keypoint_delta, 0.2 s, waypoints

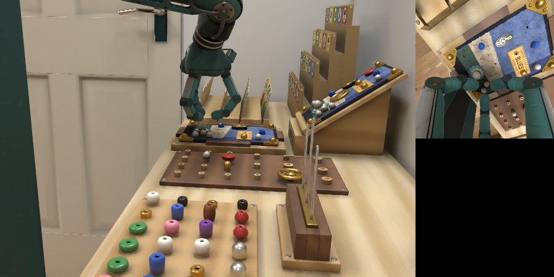R -2 206 872, 0 100 1, 43 0 -90, 24, tips 0 -21 135, 17 10 136, -18 10 136. Base. Camera 248, 0 27 96, 100 -2 0

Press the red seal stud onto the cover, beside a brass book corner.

R513491458501501505496501494t500498501i501501500m499501500 B500500500
